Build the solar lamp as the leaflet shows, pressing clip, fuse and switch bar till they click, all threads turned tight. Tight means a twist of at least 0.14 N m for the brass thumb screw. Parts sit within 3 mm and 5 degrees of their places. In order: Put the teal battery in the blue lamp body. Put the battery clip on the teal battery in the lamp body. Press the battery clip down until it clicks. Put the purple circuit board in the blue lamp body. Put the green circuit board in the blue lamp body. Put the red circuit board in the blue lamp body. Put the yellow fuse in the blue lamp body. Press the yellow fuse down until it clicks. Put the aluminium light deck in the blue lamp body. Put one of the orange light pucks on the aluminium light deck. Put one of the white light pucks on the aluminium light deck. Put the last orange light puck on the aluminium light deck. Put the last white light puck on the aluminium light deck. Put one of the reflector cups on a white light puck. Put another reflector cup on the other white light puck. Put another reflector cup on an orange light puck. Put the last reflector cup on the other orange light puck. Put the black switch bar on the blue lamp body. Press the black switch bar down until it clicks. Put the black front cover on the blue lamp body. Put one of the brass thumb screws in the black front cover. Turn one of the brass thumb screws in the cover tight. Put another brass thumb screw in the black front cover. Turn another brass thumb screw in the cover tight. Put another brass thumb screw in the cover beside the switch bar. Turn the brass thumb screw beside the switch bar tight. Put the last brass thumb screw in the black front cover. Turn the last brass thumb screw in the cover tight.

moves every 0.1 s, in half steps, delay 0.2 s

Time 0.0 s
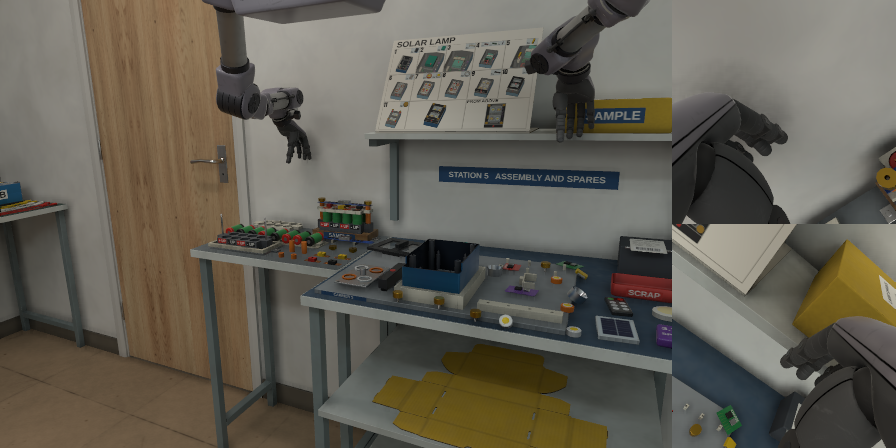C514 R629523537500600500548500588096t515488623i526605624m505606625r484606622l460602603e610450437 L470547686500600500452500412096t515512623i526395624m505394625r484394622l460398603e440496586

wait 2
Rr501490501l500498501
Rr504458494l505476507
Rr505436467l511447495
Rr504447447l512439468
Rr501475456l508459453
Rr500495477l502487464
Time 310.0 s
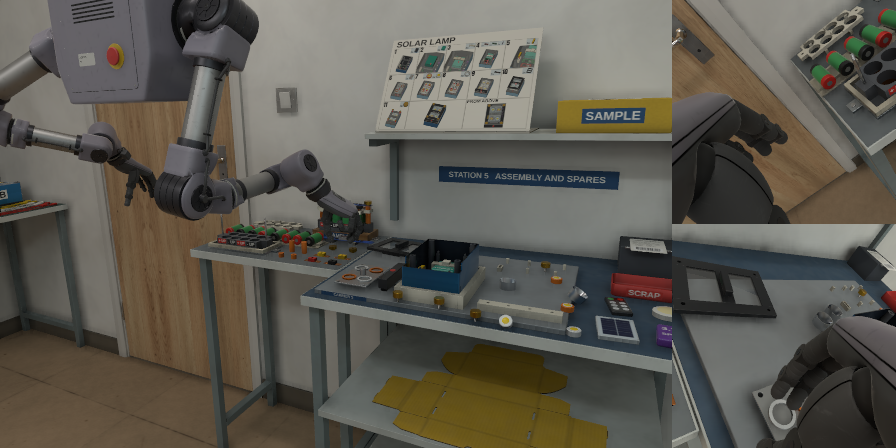C514 R504587566497599513600502508033t515523624i523571625m505571625r489540566l473538560e427543497 L352569636500600500450500413096t515512623i526395624m505394625r484394622l460398603e275500569

R527516473491538500500
R529516472491538500500
R529516472491538500500
R527516473490538502500
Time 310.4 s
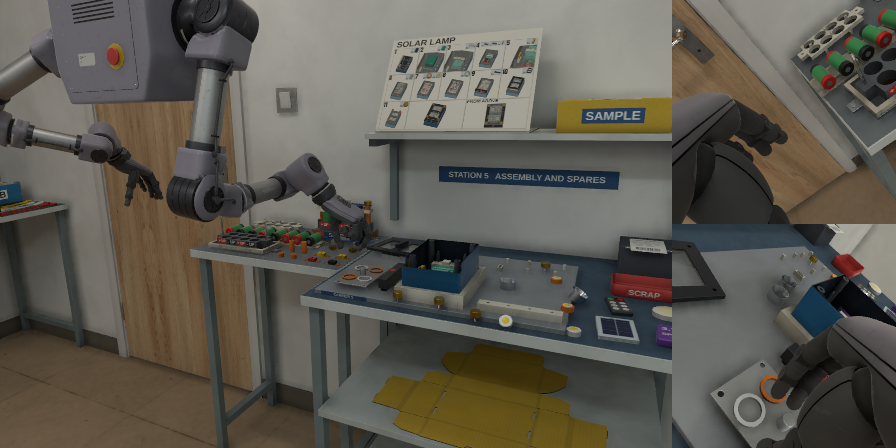C514 R510591560500600507598501480033t515523624i523571625m505571625r489540566l473538560e432545499 L352569636500600500450500413096t515512623i526395624m505394625r484394622l460398603e275500569

R528516474490538502500
R526516475490536502500
R517510484493522501500
hold
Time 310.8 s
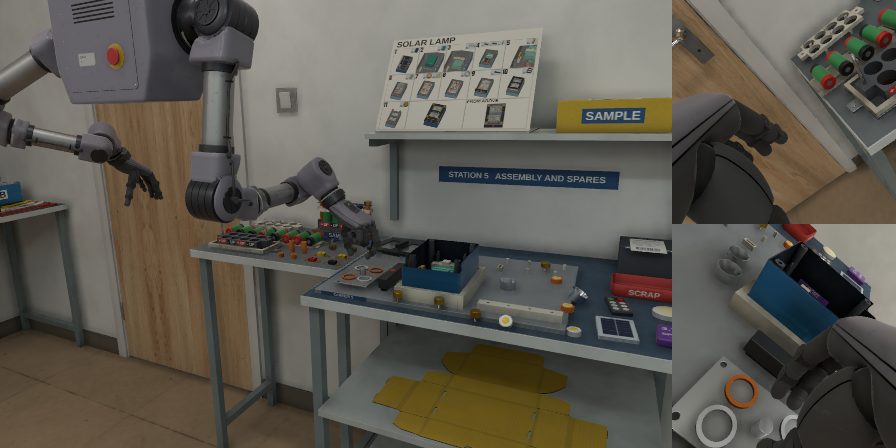C514 R516594554500600501589500455033t515523624i523571625m505571625r489540566l473538560e441546502 L352569636500600500450500413096t515512623i526395624m505394625r484394622l460398603e275500569

hold
hold
R497516501
R497532501
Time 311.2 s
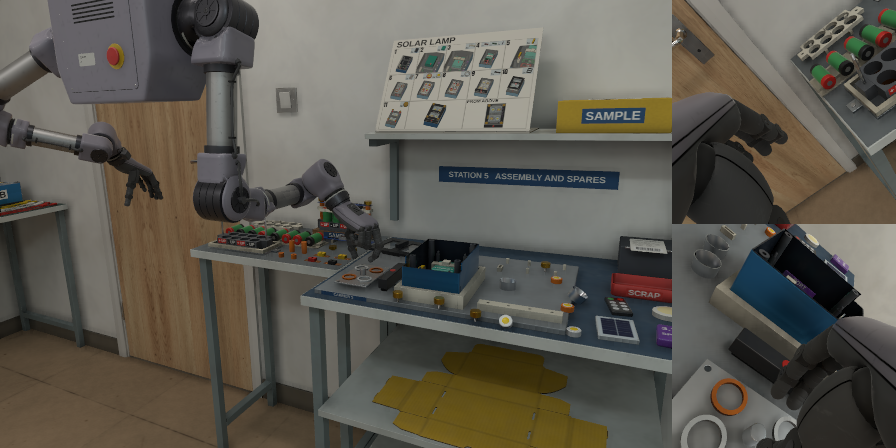C514 R516595553500600499588500452033t515523624i523571625m505571625r489540566l473538560e442546502 L352569636500600500450500413096t515512623i526395624m505394625r484394622l460398603e275500569

R496536500
R497528501
R500522500
R502520501
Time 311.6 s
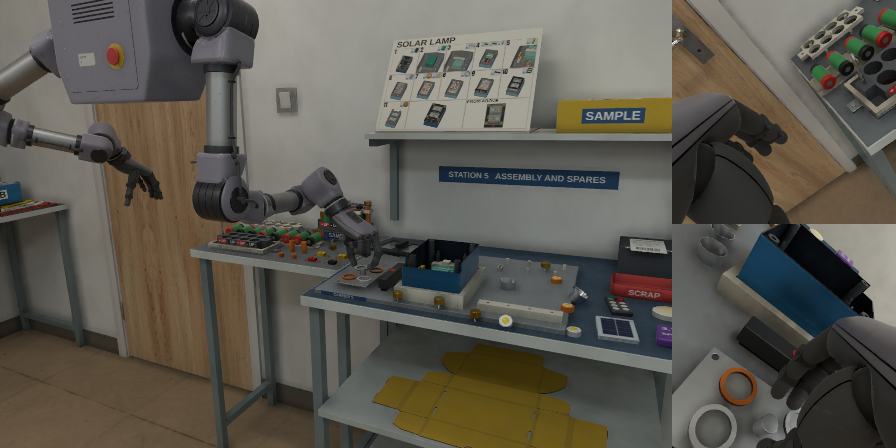C514 R516601553500600499588500452033t515523624i523571625m505571625r489540566l473538560e442546503 L352569636500600500450500413096t515512623i526395624m505394625r484394622l460398603e275500569

R500512500
hold
hold
Rt500502500i500498500m500498500
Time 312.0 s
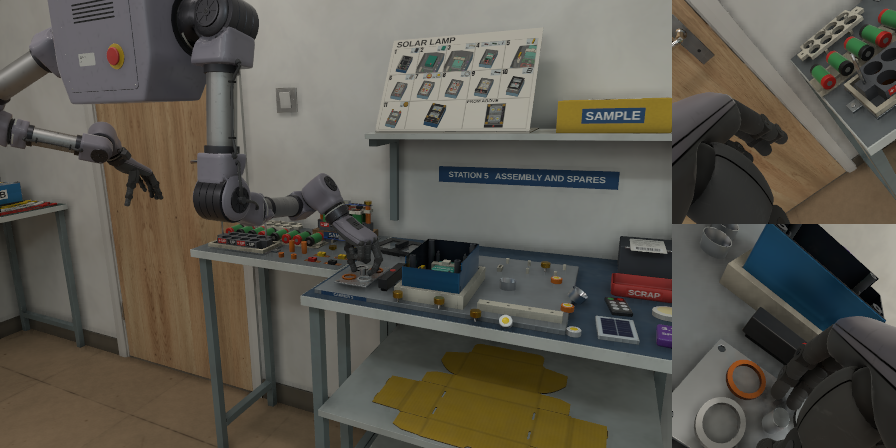C514 R516604554500600499588500452033t515523624i523571625m505571625r489540566l473538560e442546503 L352569636500600500450500413096t515512623i526395624m505394625r484394622l460398603e275500569

Rt500505500i500495500m500495500
hold
Rt500504500i500495500m500495500
Rt500504500i500495500m500495500
Ri500495500m500495500
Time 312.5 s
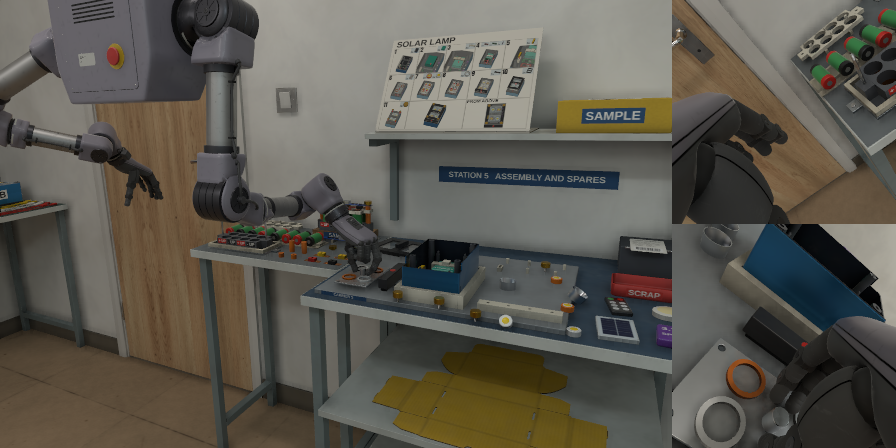C514 R516604554500600499588500452023t515527624i522566625m505566625r489540566l473538560e442546503 L352569636500600500450500413096t515512623i526395624m505394625r484394622l460398603e275500569

Rt500504500i499495500m500495500
Rt500503500i499495500m500495500
Rt500504500i499495500m500495500
Rt500504500i500499500m500495500
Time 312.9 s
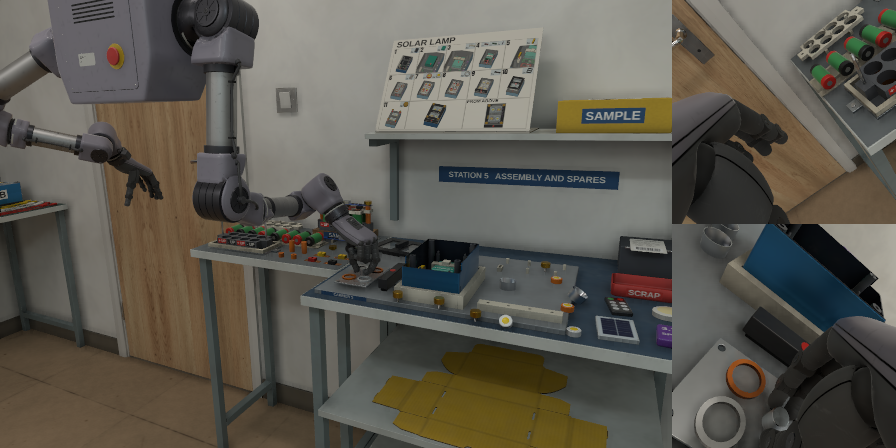C514 R516604554500600499588500452013t515531624i522560626m505560625r489540566l473538560e442546503 L352569636500600500450500413096t515512623i526395624m505394625r484394622l460398603e275500569

Rt500499500m500495500
Rt500501500i500497499m500499500
Rt501511496i499491497m500495497r500500499l500500499
Rt502521493i499488496m500493495r500500497l500500497
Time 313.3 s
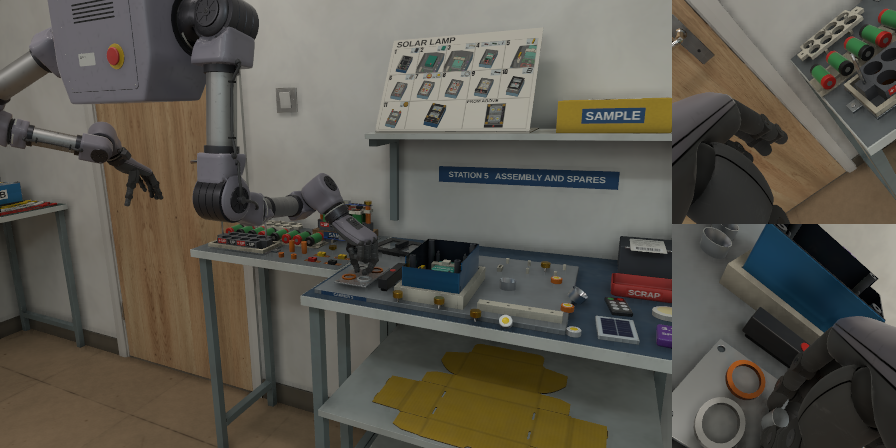C514 R516604554500600499588500452011t515531625i521559626m505556626r489540566l473538560e442546503 L352569636500600500450500413096t515512623i526395624m505394625r484394622l460398603e275500569

Rt502522492m500492495
Ri499489496r500500497
Ri499488496r500500497l500500498
Rl500500498
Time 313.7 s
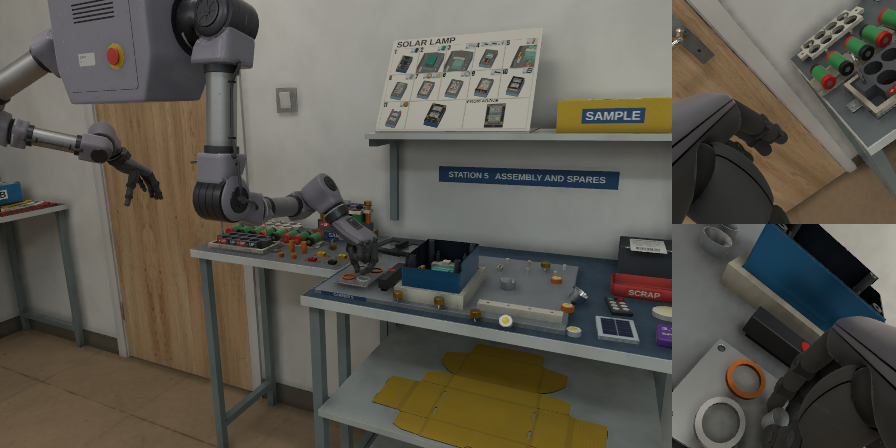C514 R516604554500600499588500452007t515534624i521558626m505555624r489540563l473538557e442546503 L352569636500600500450500413096t515512623i526395624m505394625r484394622l460398603e275500569

Rr500500497l500500498
R503496499m500493497r500501497l500500498
R508474497
R517448493r500501497l500501498
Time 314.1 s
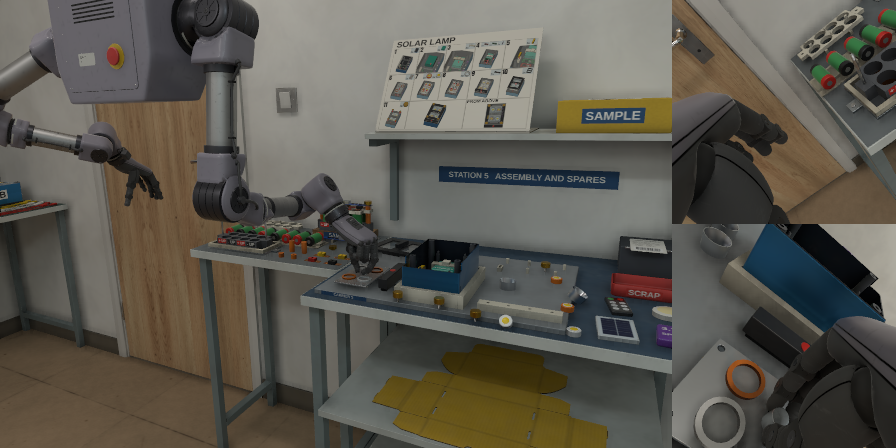C514 R516603554500600499588500452007t515534624i521558626m505555624r489540559l473538555e442546503 L352569636500600500450500413096t515512623i526395624m505394625r484394622l460398603e275500569

R536432486
R553426479t503520493i499487495m500492496r500501498l500501498
R566424474t503522491i499485494m500491495
R570428474t504525490i499484494m500490495r500502499l500501498
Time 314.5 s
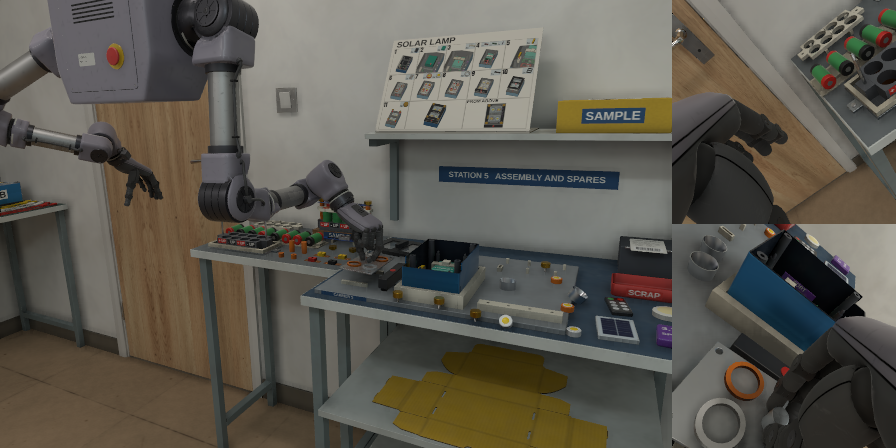C514 R522591551500600500588500452007t515534624i521558626m505555625r488542557l473538553e449546499 L352569636500600500450500413096t515512623i526395624m505394625r484394622l460398603e275500569

R571440472t504526489i499483493m500489494
R577450471l500501499
R583472467l500501500
R590488466
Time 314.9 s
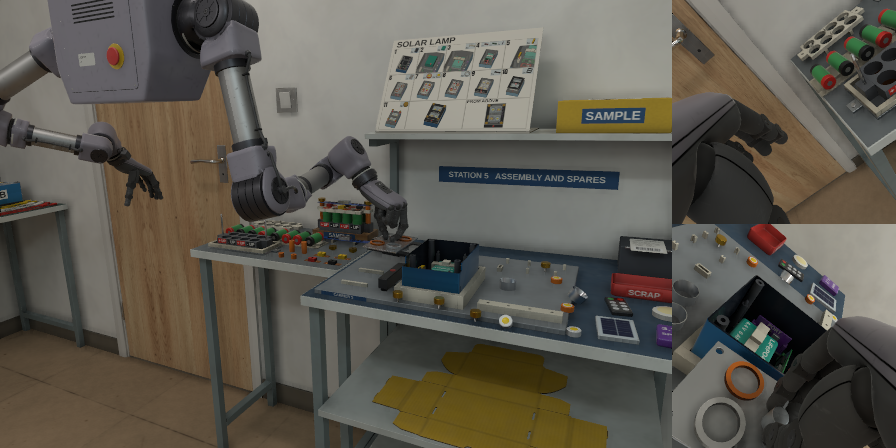C514 R537579545500600500588500452006t515535624i521558626m505555625r488543556l472539551e468542491 L352569636500600500450500413096t515512623i526395624m505394625r484394622l460398603e275499569

R594498463
R588502465
R572514471
R553526479
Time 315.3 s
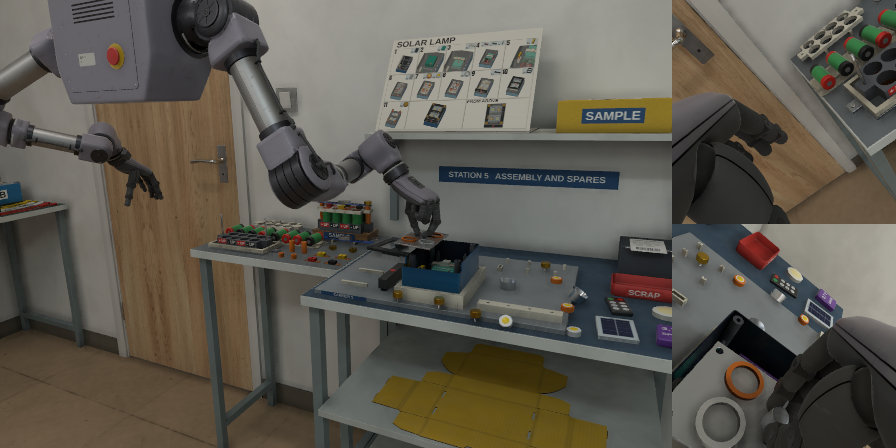C514 R555578538500600499588500452006t515535624i521558626m505555625r488543556l472540551e487533483 L352569636500600500450500413096t515512623i526395624m505394625r484394622l460398603e275499569

R525522490
hold
hold
hold
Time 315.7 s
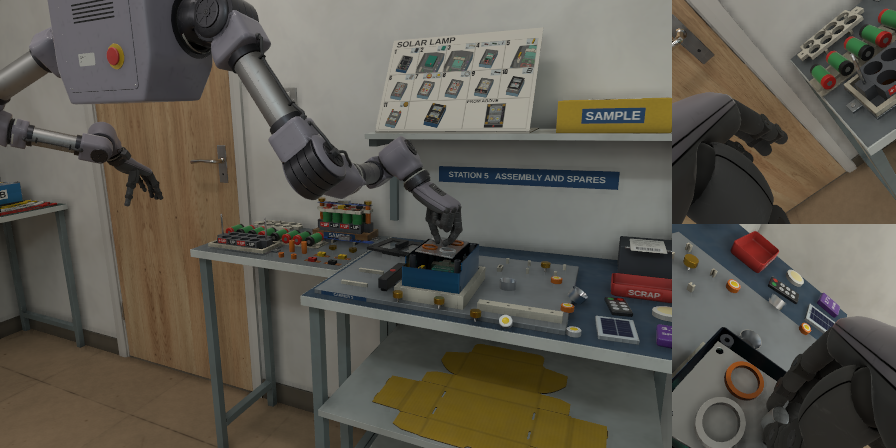C514 R563581536500600500588500452006t515535624i521558626m505555625r488543556l472540551e490530482 L352569636500600500450500413096t515512623i526395624m505394625r484394622l460398603e275500569

R498502499499500493500
R497504501498500486500
R496506500498500486500
hold
R500502500499500497500
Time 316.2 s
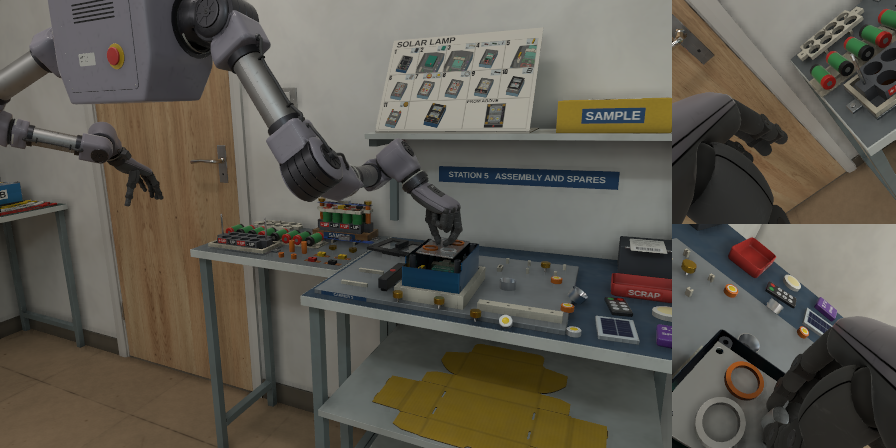C514 R562582536506600499588494452006t515535624i521558626m505555625r488543556l472540551e487533483 L352569636500600500450500413096t515512623i526395624m505394625r484394622l460398603e275500569

R502506501
R500510500
R500512500
R500510500
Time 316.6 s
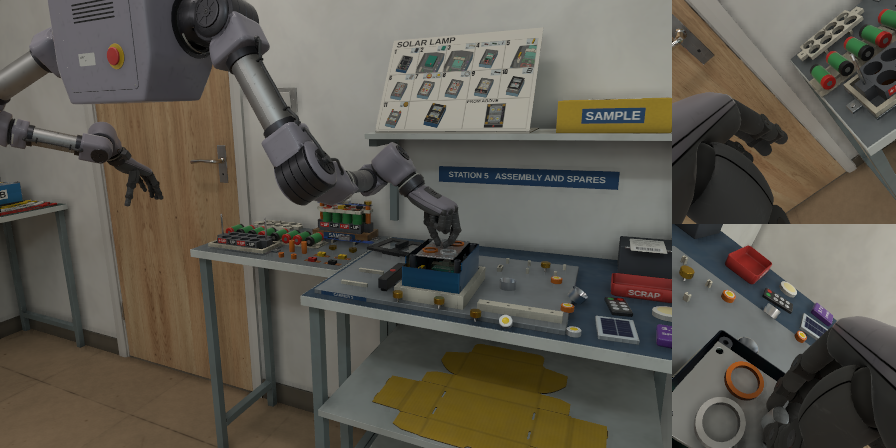C514 R562583536508600498587492452006t515535624i521558626m505555625r488543556l472540551e486533483 L352569636500600500450500413096t515512623i526395624m505394625r484394622l460398603e275500569

R500510500
R500512500
R502512501
R502510501i499482492m500490495
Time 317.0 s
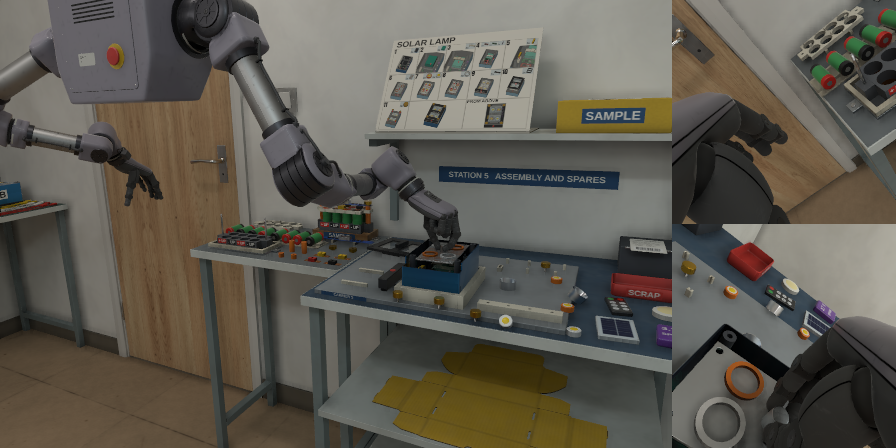C514 R562585535508600498587492452006t515535624i521558626m505555625r488543556l472540551e485534484 L352569636500600500450500413096t515512623i526395624m505394625r484394622l460398603e275500569

R500510500
R498512499
R500512500
R500512500
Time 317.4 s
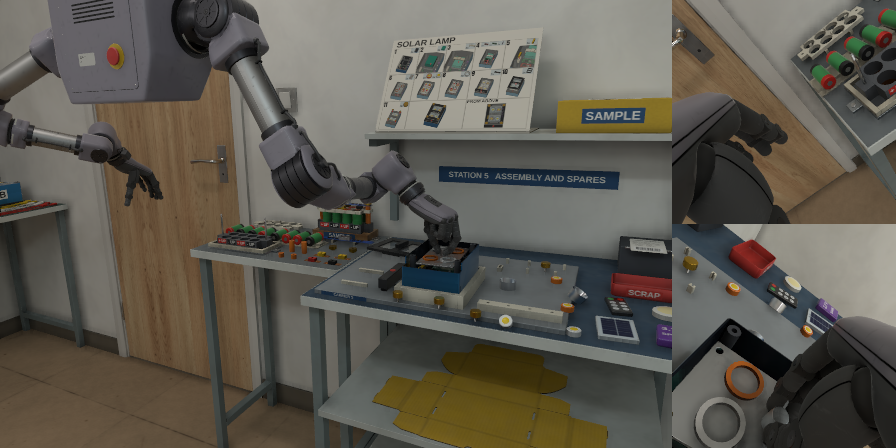C514 R562588536508600498587492452006t515535624i521558626m505554625r488543556l472540551e484535485 L352569636500600500450500413096t515512623i526395624m505394625r484394622l460398603e275500569

R500510500
R500510500
R500510500
R500508500
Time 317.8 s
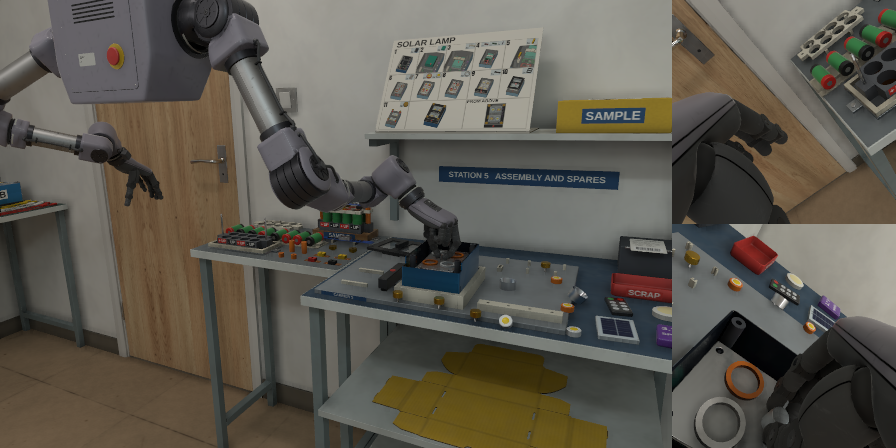C514 R562590536508600498587492452006t515535624i521558626m505554625r488543556l472540551e483536486 L352569636500600500450500413096t515512623i526395624m505394625r484394622l460398603e275500569

R500504500
hold
hold
Rt502513496i499491497m500495498
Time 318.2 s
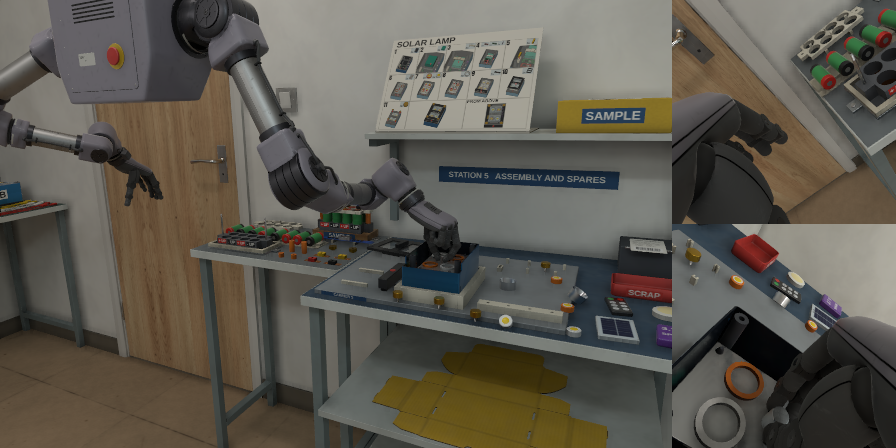C514 R563591536508600498587492452007t515535624i521558626m505554625r488543556l472540551e483536487 L352569636500600500450500413096t515512623i526395624m505394625r484394622l460398603e275500569

R500500500501500498500t500499500i500499500m500499500
Ri500501500m500501500
hold
Rt500500499i500501500m500501500
Rm500501500
Rt500496500i500505500m500506500
Rt500492501i501509499m500512500r500498504l500499504
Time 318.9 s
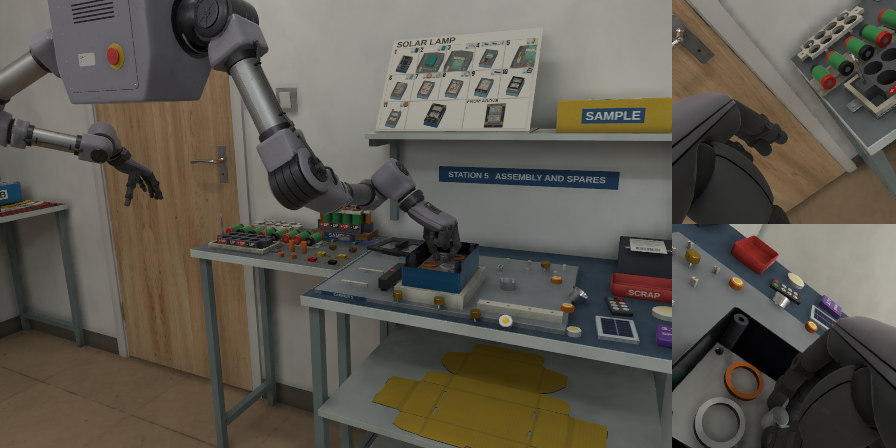C514 R563591536509600499587491452011t515532623i522560626m505556625r488543556l472540551e482536486 L352569636500600500450500413096t515512623i526395624m505394625r484394622l460398603e275500569

Ri501507499r500497506
Rt500496500i500503499m500506500r500498507l500499504
R500496500t500499500r500499506l500499504
R498478499m500499500r500499505l500499504
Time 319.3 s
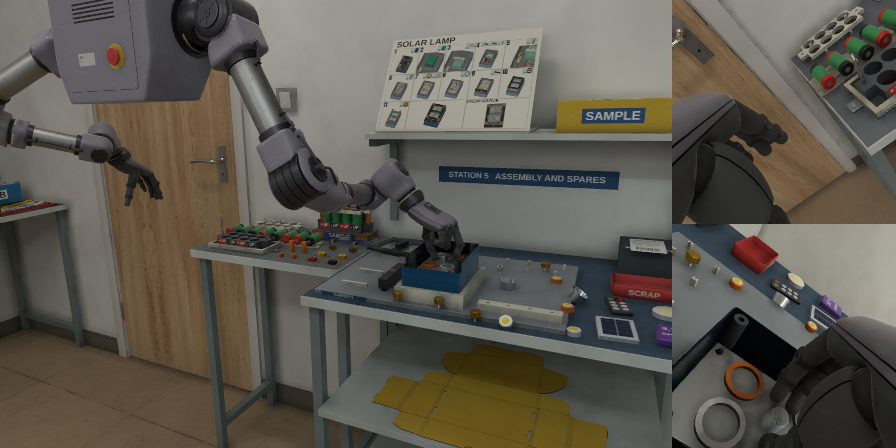C514 R563591536509600499587491452027t515526624i522568625m505568625r489541561l473539555e482536486 L352569636500600500450500413096t515512623i526395624m505394625r484394622l460398603e275500569

R500458500t500498500i500502500m500502500l500499504
R500446500t500495500i501506500m500506500l500499502
R500446500
R500466500
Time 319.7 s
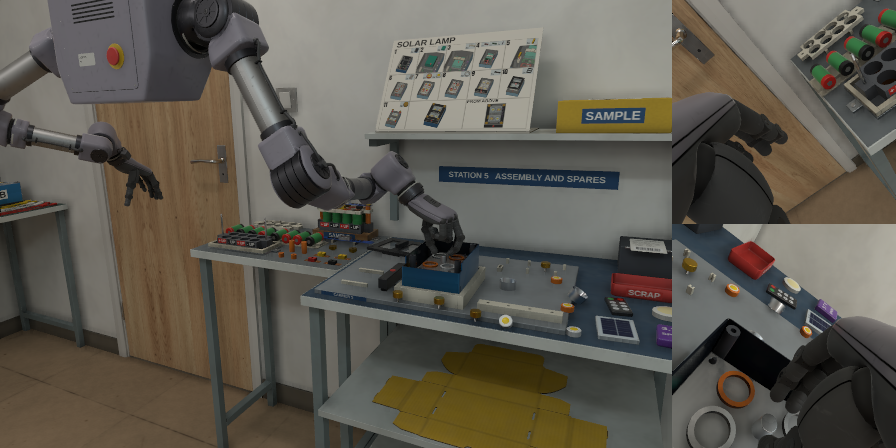C514 R562584536509600499587491452030t515524624i522569625m505569625r489540566l473538559e485534484 L352569636500600500450500413096t515512623i526395624m505394625r484394622l460398603e275500569

R500486500
hold
hold
hold
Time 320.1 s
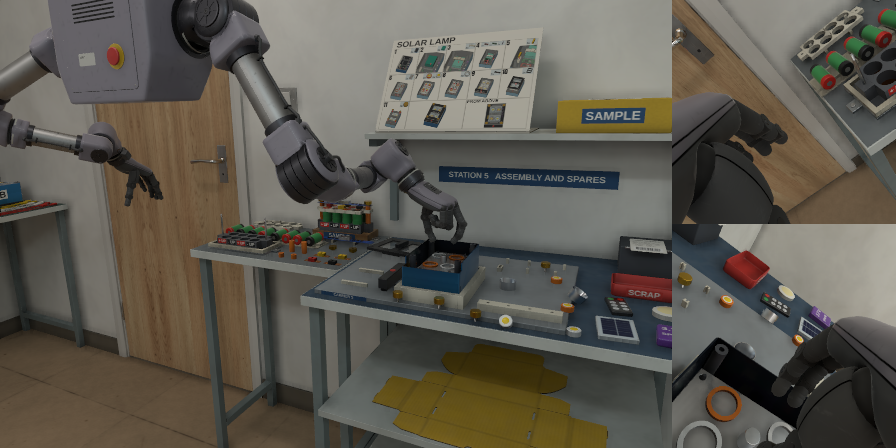C514 R562580536509600499587491452037t515521624i523573625m505573625r489540566l473537559e487532482 L352569636500600500450500413096t515512623i526395624m505394625r484394622l460398603e275500569

hold
R503500499
hold
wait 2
B500498500
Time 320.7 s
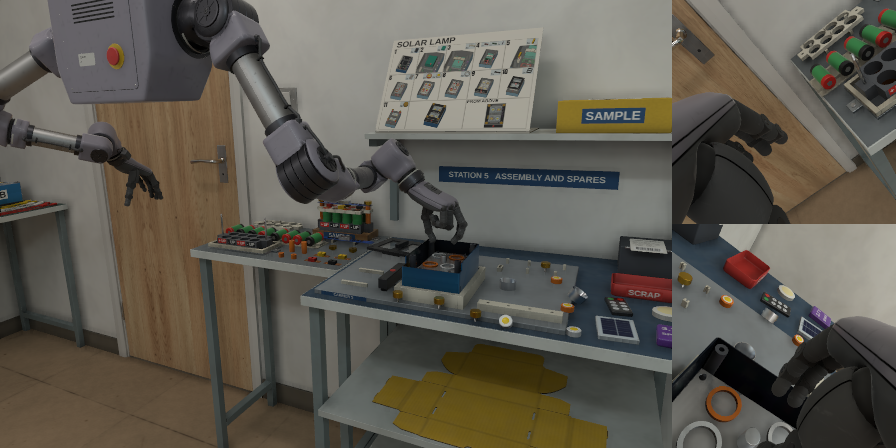C514 R563580535509600499587491452037t515521624i523573625m505573625r489540566l473537559e487532482 L352569636500600500450500413096t515512623i526395624m505394625r484394622l460398603e275500569

B500490500
B501475500
B501460500
B501450501
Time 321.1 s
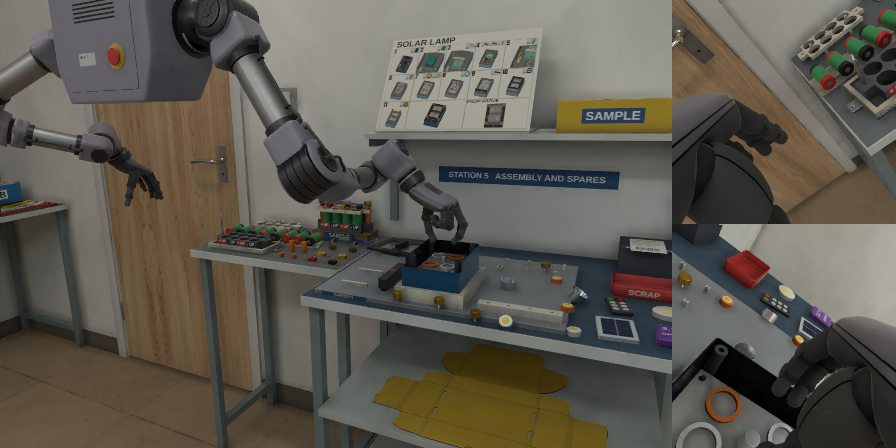C514 R564580535509600499587492452037t515521624i523573625m505573625r489540566l473537559e491532480 L354569636500600500450500413096t515512623i526395624m505394625r484394622l460398603e279499567

B501450501
B501459500
B501475500
hold
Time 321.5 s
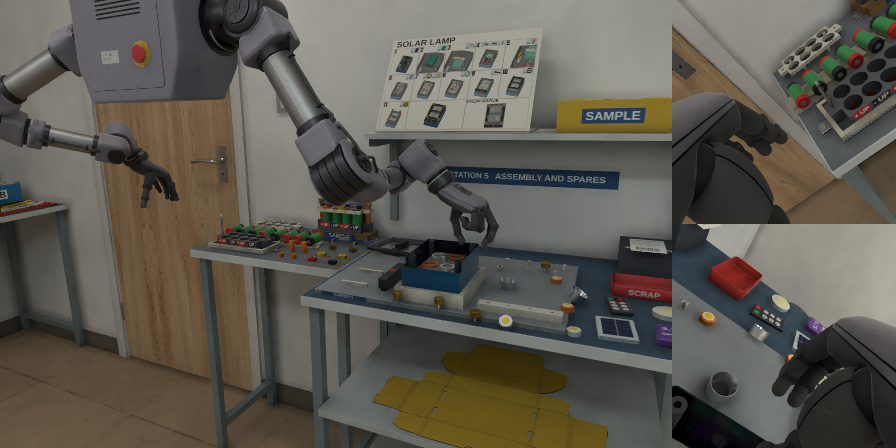C514 R582580525509600498587491452038t515521624i523573625m505573625r489540566l473537559e508532471 L371569625500600500450500413096t515512623i526395624m505394625r484394622l460398603e296500558

hold
hold
hold
hold
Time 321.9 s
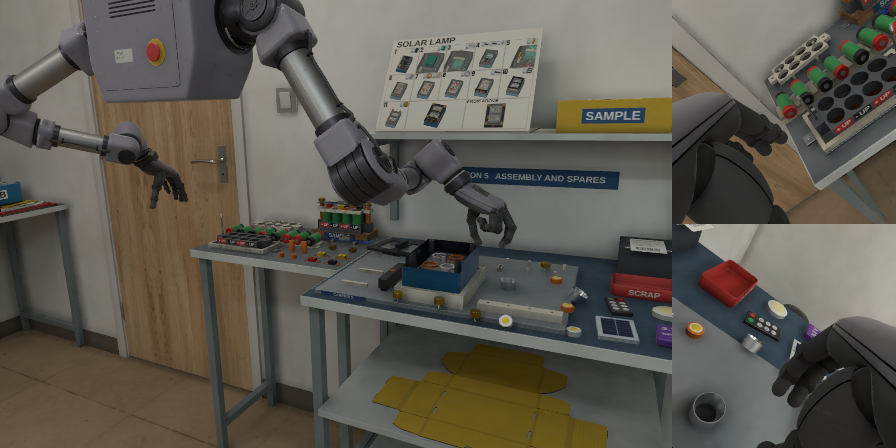C514 R585580524509600499587492452038t515521624i523573625m505573625r489540566l473537559e510532470 L374569624500600500450500413096t515512623i526395624m505394625r484394622l460398603e298500557

hold
hold
R527514477501500503500
R553528455500500504500
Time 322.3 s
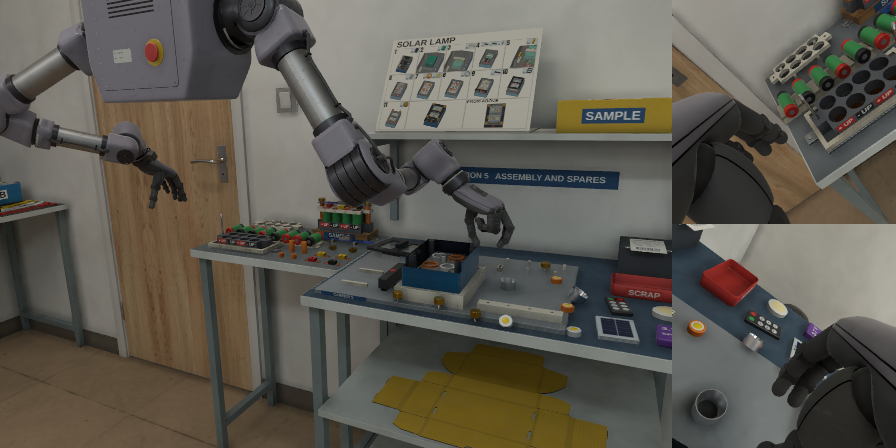C514 R585580524509600499587491452038t515521624i523573625m505573625r489540566l473537559e510532470 L374569624500600500450500413096t515512623i526395624m505394625r484394622l460398603e298500557

R567534439500500504500
R567534439500500504500
R564534442502500505500
R567534441
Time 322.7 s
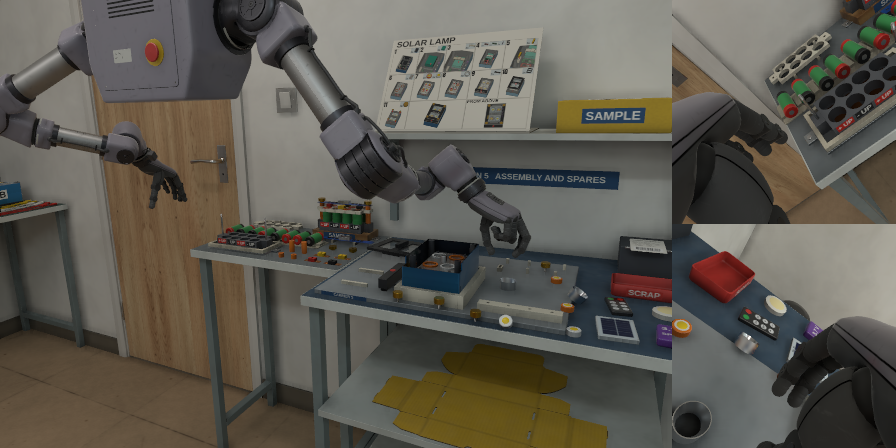C514 R595585515506600499588494452038t515521624i523573625m505573625r489540566l473537559e517526466 L375569624500600500450500413096t515512623i526395624m505394625r484394622l460398603e298500557

R567534441501500503500
R566536443500502504500
R565534445500502504500
R561532448500500504500
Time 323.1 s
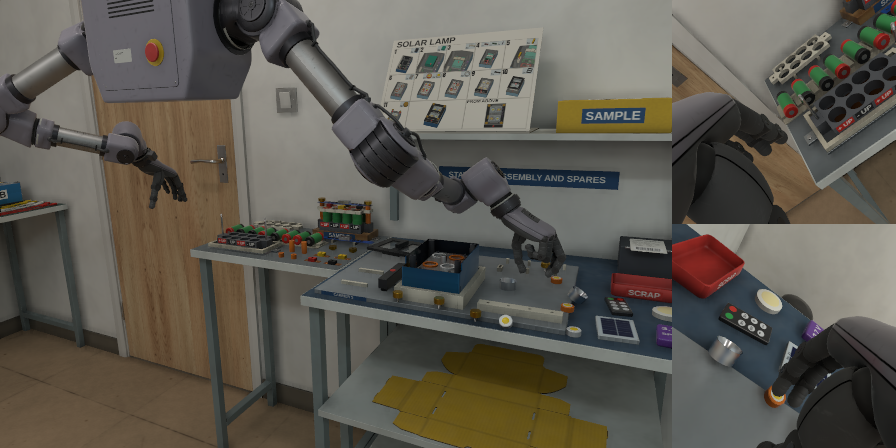C514 R609593503502600499588498452038t515521624i523573625m505573625r489540566l473537559e523522468 L375569624500600500450500413096t515512623i526395624m505394625r484394622l460398603e298500557

R537522465
R513510486
hold
hold
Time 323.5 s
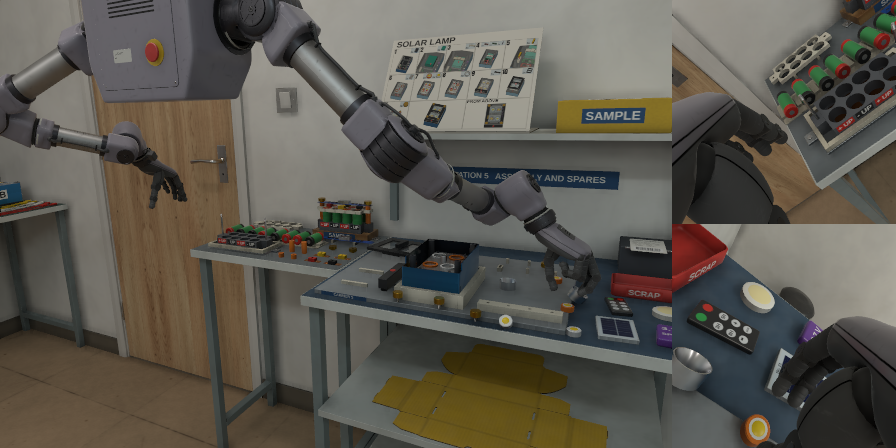C514 R619598494499600500588500452038t515521624i523573625m505573625r489540566l473537559e526522473 L375569624500600500450500413096t515512623i526395624m505394625r484394622l460398603e298500557

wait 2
R499500502
hold
R499500502
hold
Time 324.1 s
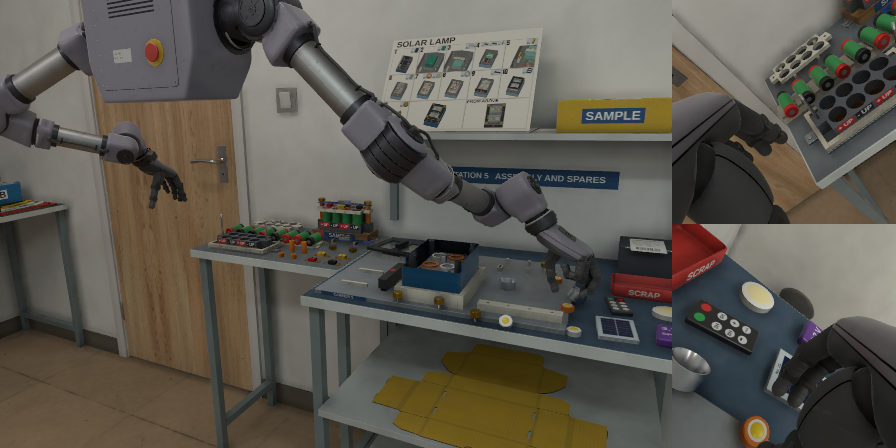C514 R619598494500600500588500452038t515521624i523573625m505573625r489540566l473537559e526523474 L375569624500600500450500413096t515512623i526395624m505394625r484394622l460398603e298500557

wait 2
R501522498
R502542496
R500546500501500498500
R499534502
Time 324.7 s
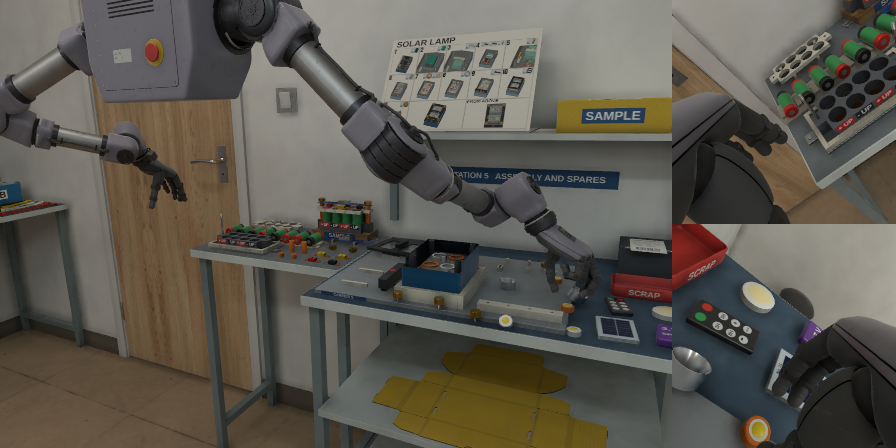C514 R619601494500600500588500452038t515521624i523573625m505573625r489540566l473537559e525525477 L375569624500600500450500413096t515512623i526395624m505394625r484394622l460398603e298500557

R500518500
hold
hold
Rt500501500i500499500m500499500
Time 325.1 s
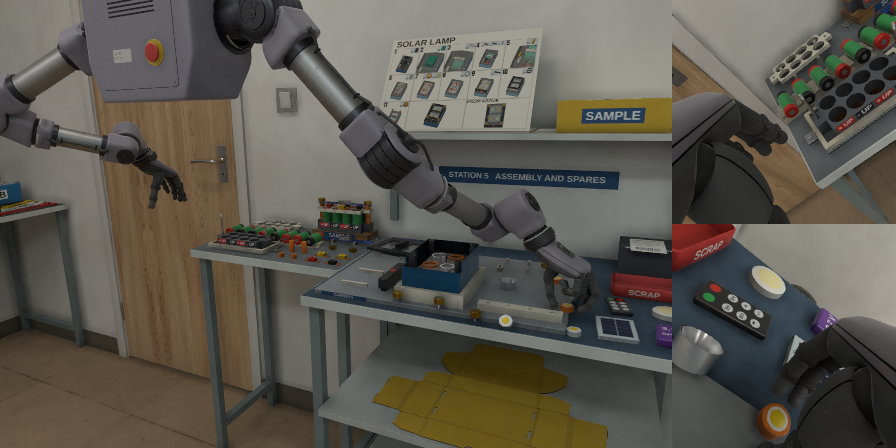C514 R619607494500600500588500452038t515521624i523573625m505573625r489540566l473537559e525526481 L374569624500600500450500413096t515512623i526395624m505394625r484394622l460398603e298500557

Rt500504500i500496500m500496500
hold
Rt500504500i500496500m500496500
Rt500503500i500496500m500496500
Rt500503500i500496500m500496500
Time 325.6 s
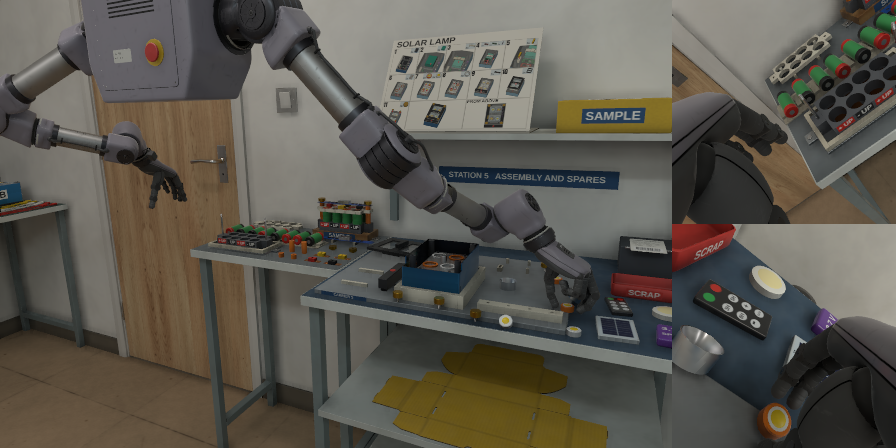C514 R619607494501600500588499452031t515524624i523570625m505570625r489540566l473537559e525526481 L375569624500600500450500413096t515512623i526395624m505394625r484394622l460398603e298500557

Rt500503500i500496500m500496500
Rt500503500i500496500m500496500
Rt500503500i500496500m500496500
Rt500503500i500496500m500496500
